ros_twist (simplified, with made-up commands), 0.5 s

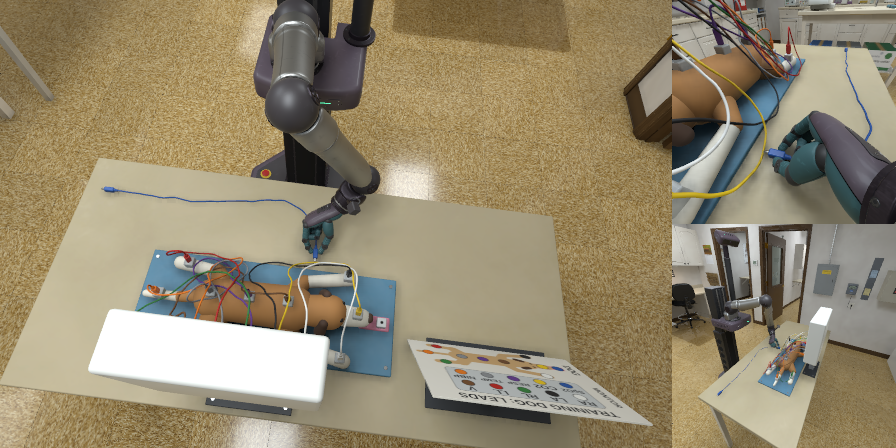R 483 111 13, 61 3 -79, 5 -100 0, 2, tips 16 34 123, 16 59 124, 7 44 67, -10 40 59, -21 40 54. Base. Camera 920 159 1079, -44 0 -90, -12 99 5

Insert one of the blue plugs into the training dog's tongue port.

twist: {linear: {x: -0.036, y: 0.005, z: 0.080}, angular: {x: -0.04, y: 0.02, z: 0.02}}
gripper: {position: 0.000}
thumb: {thumb_x: 0.000, thumb_y: 0.007, thumb_z: 0.000}
index: {index_x: 0.001, index_y: -0.002, index_z: -0.003}
middle: {middle_x: 0.000, middle_y: 0.002, middle_z: -0.007}
ring: {ring_x: 0.000, ring_y: 0.001, ring_z: -0.003}
little: {little_x: -0.001, little_y: 0.002, little_z: -0.006}
cmd_vel: {linear: {x: 0.000, y: 0.000}, angular: {z: 0.000}}
